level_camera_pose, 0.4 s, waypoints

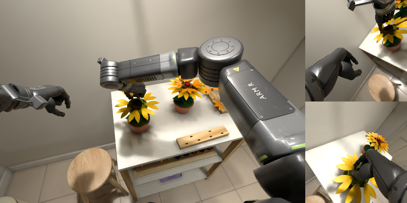R -90 454 472, -18 97 15, 76 4 64, 2, tips 15 33 124, 16 58 126, 7 44 72, -10 41 64, -21 39 58. L -315 390 335, 3 99 10, -19 10 -98, 10, tips 15 -29 125, 15 -64 126, 7 -44 74, -10 -40 66, -22 -39 59. Base. Head -14 46. Camera 1455, 0 72 69, 100 0 0
R478613368482597515576504564002t500500500i500500500m500500500r500500500l500500500 L421598334503599510481510402010t500500500i500500500m500500500r500500500l500500500 B500500500 E500500

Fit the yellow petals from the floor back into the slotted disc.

R478614368481597516576504564000t500502499i500498500l500500501 L421598334503599510481510402009i500499500
